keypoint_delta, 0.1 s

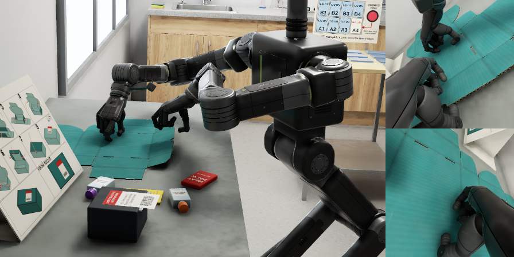R -223 641 1857, -1 100 1, -34 1 -94, 30, tips 16 16 107, 16 78 107, 6 44 74, -10 40 66, -21 39 59. L -46 602 1841, -8 100 0, 100 8 -1, 30, tips 16 -16 107, 16 -78 108, 6 -44 75, -10 -40 66, -22 -39 60. Base. Camera 1490, 1 30 95, 100 -4 0

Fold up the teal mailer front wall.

R500521499507499510503502498t501499501i498510505m500500500r500500501l500500500 L503512476496502500496500500t500499500i500500500m500500500r500500500l501500500
